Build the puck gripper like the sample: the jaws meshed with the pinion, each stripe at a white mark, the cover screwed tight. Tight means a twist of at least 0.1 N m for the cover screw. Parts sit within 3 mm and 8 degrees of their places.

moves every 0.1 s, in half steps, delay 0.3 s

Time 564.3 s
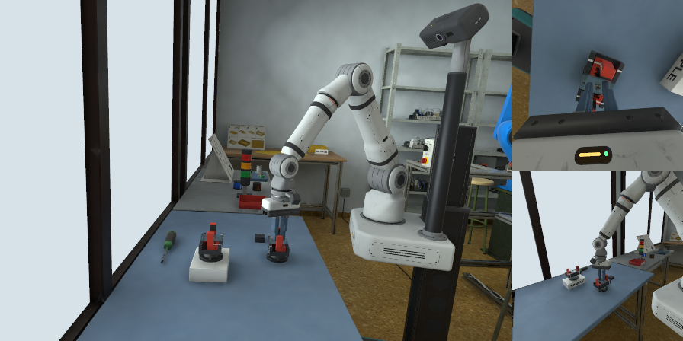C511 R523600504500600500422500437016e577472535

R500500500500380500500
R500500500500380500500
R500500500500382500500
R500500500500382500500
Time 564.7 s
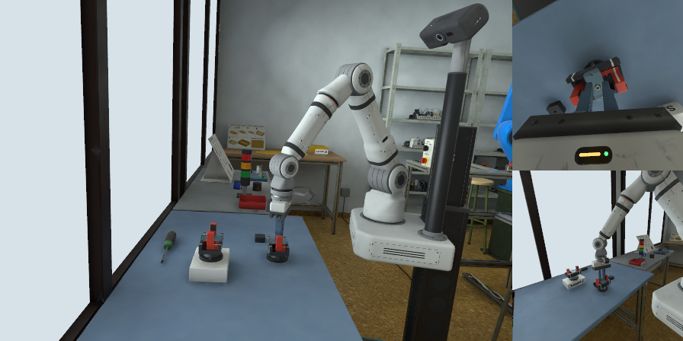C511 R523600504500600500495500400016e576472535

R500500500500388500500
R500500500500426500500
R500500500500470500500
hold
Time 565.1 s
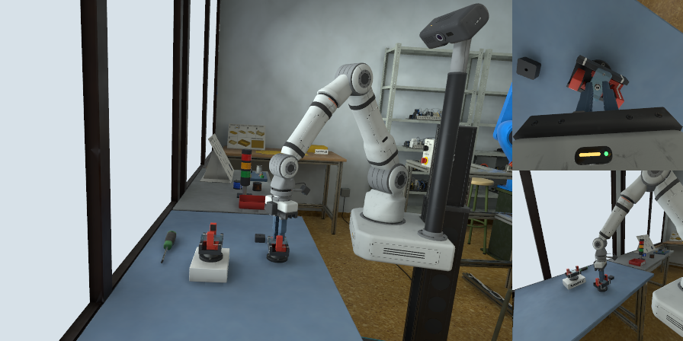C511 R523600504500600500570500428016e576472535

R500500500500500500485
hold
hold
hold
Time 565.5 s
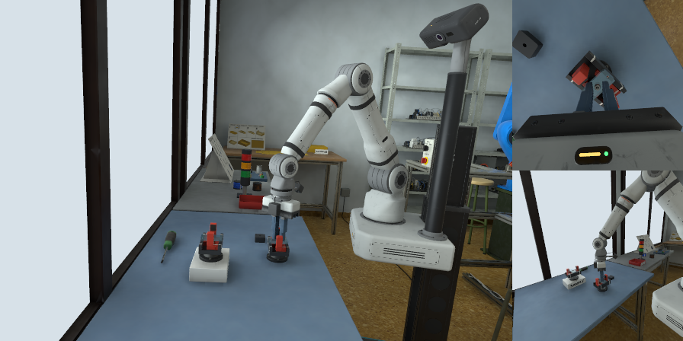C511 R523600505500600500579500438016e576472535

hold
hold
R500500500500546500500
R500500500500594500500
R500500500500618500500
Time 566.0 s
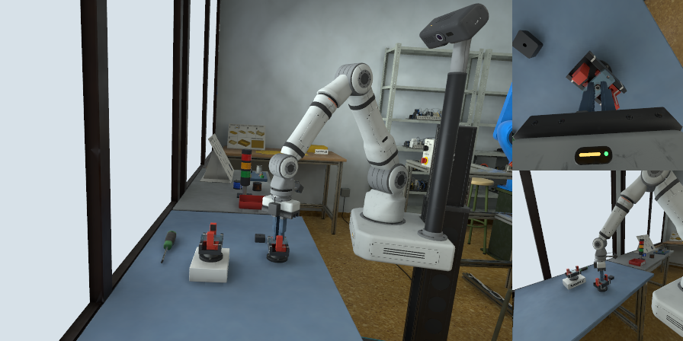C511 R523600505500600500579500438010e576472535

R500500500500618500500
R500500500500620500500
R500500500500620500500
R500500500500620500500
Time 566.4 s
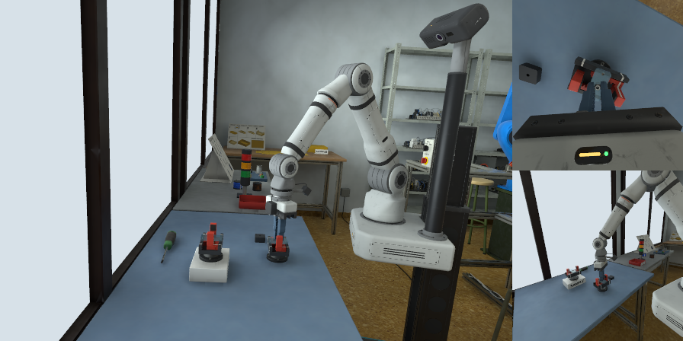C511 R523600505500600500528500404010e576472535

R500500500500620500500
R500500500500620500500
R500500500500618500500
R500500500500618500500
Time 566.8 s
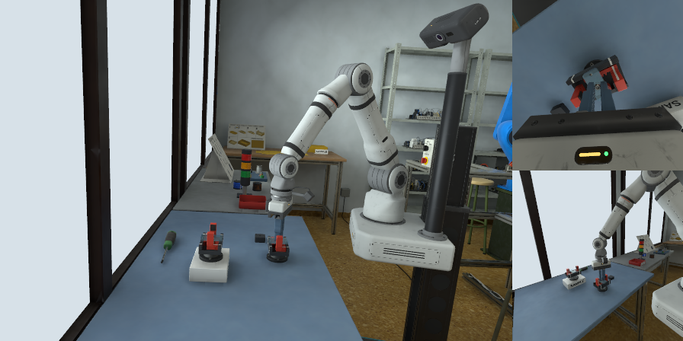C511 R523600505500600500447500415010e576472535

R500500500500620500500
R500500500500620500500
R500500500500620500500
R500500500500620500500
